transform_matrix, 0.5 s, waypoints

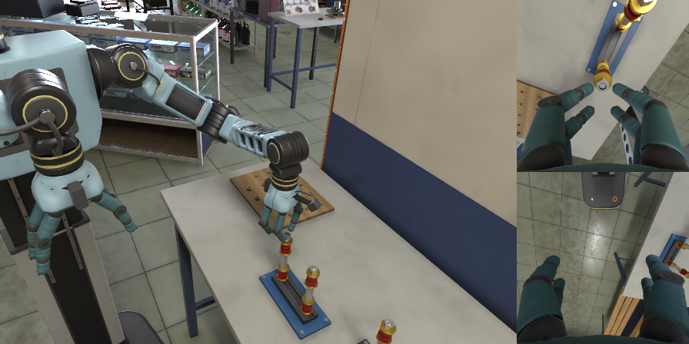R 412 -8 392, 0 0 -100, 0 100 0, 112, tips 19 -66 131, 19 66 131, -19 66 131, -19 -66 131. L 448 397 194, -1 1 -100, 19 -98 -1, 24, tips 19 20 131, 19 -20 131, -19 -20 131, -19 20 131. Base. Camera 883 -94 802, -60 57 -57, 67 74 3
right matrix: -1.000 0.000 -0.001 0.412 0.000 1.000 -0.002 -0.008 0.001 -0.002 -1.000 0.392; gripper: 0.112; thumb: 0.019 -0.066 0.131; index: 0.019 0.066 0.131; middle: -0.019 0.066 0.131; ring: -0.019 -0.066 0.131
left matrix: 0.982 0.187 -0.008 0.448 0.187 -0.982 0.007 0.397 -0.006 -0.009 -1.000 0.194; gripper: 0.024; thumb: 0.019 0.020 0.131; index: 0.019 -0.020 0.131; middle: -0.019 -0.020 0.131; ring: -0.019 0.020 0.131
base: 0.000 0.000 0.000

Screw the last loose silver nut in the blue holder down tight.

right matrix: -1.000 0.001 -0.002 0.412 0.001 1.000 -0.001 -0.008 0.002 -0.001 -1.000 0.392
left matrix: 0.984 0.176 -0.006 0.449 0.176 -0.984 0.006 0.397 -0.005 -0.007 -1.000 0.186; gripper: 0.011; thumb: 0.019 0.015 0.131; index: 0.019 -0.013 0.131; middle: -0.019 -0.013 0.130; ring: -0.019 0.014 0.131
